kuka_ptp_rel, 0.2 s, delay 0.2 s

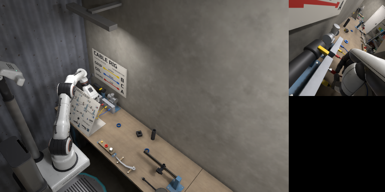R joints -43 46 71 -55 102 109, 571 349 43, 2 10 -99, 0 -99 -10, 0, tips 25 54 154, 27 78 156, 9 61 102, -14 57 90, -30 56 81. Torso joints 528. Base. Camera -222 -851 1439, 58 46 -68, 67 -74 8

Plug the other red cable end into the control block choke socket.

PTP_REL {A1 0.44, A2 1.22, A3 -2.10, A4 -0.56, A5 0.90, A6 -1.13}
SET_thumb({thumb_x 0.9, thumb_y 3.9, thumb_z -2.5})
SET_index({index_x 1.0, index_y -3.7, index_z -2.6})
SET_middle({middle_x 0.1, middle_y 0.2, middle_z -2.7})
SET_ring({ring_x 0.1, ring_y 1.0, ring_z -2.4})
SET_little({little_x -0.3, little_y 0.6, little_z -1.6})
SET_base({forward -0.3, left -0.1, turn_left 0.02})
